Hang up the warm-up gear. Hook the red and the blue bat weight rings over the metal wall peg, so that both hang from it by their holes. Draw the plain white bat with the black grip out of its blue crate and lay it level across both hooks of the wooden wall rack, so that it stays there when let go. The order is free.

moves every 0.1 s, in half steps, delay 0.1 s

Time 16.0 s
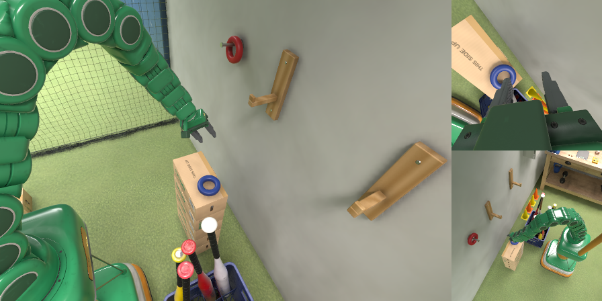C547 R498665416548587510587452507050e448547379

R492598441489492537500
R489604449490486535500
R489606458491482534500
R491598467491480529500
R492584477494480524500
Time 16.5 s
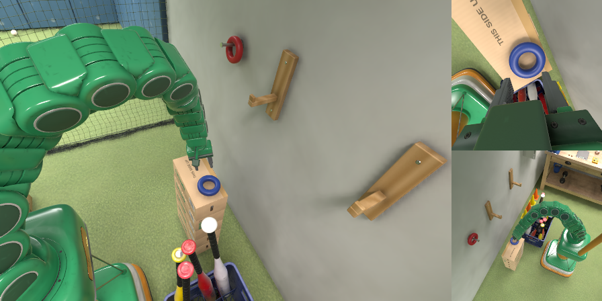C547 R495692401515599503597485518050e478567365

R492568486495482518500
R497542494497488510500
R497520496498492504500
R496508498
R498502499500500500500
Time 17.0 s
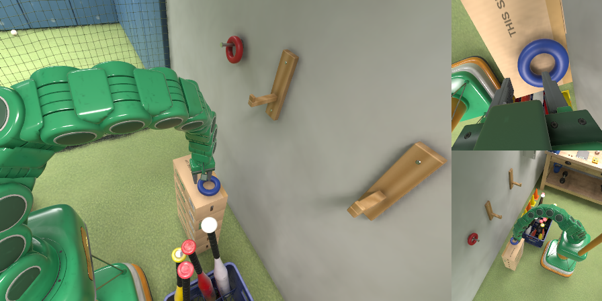C547 R494707397500600500595500532050e484582362

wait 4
R500500500
hold
hold
R500508500
R500518500
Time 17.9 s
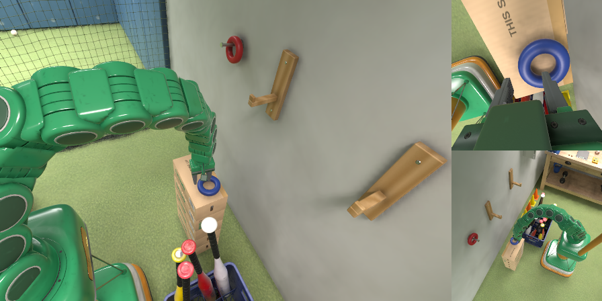C547 R493708397500600500595500532050e484582362

R500532500
R500542500e500538509
R502548501e497544510
R504546502
R502536501
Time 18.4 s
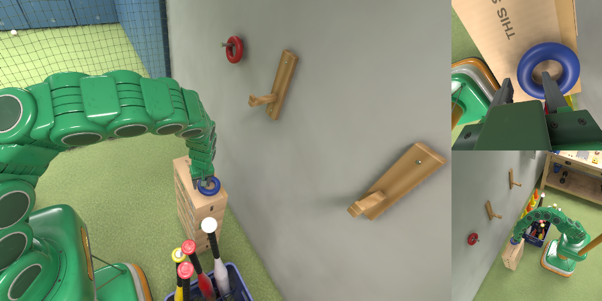C547 R494718397500600500595500532050e484590365

R498522499
R498510499
hold
hold
R500498500500500500460
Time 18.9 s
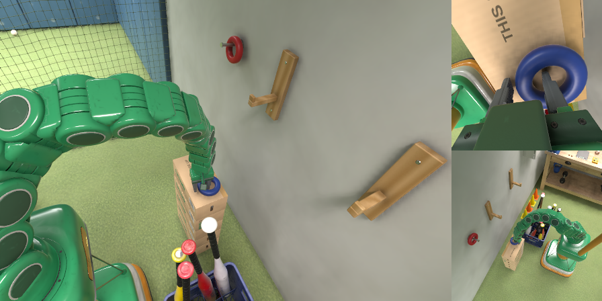C547 R494723397500600500595500532050e484595367

R500498500500500500460
R500500500500500500460
R500500500
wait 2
R500488500
R500474500
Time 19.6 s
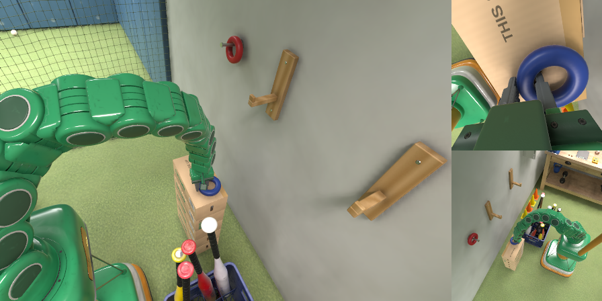C547 R494723397500600500595500531030e484595367

R502448505501500498500
R501424510502500496500
R502404522503502490500
R502394538504504484500
R500398550506506481500e457418520
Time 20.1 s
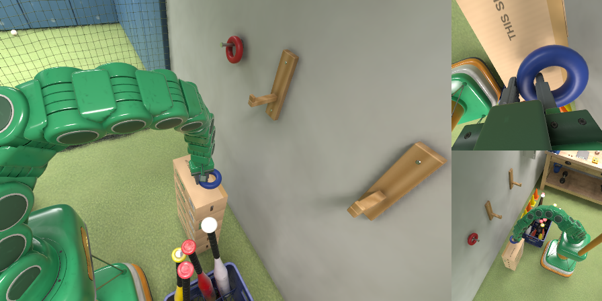C547 R493708399503600501595497531030e483582364

R499402564509508475500
R500408571509508471500
R501410573511508467500
R499410577511506467500
R497410576511504467500
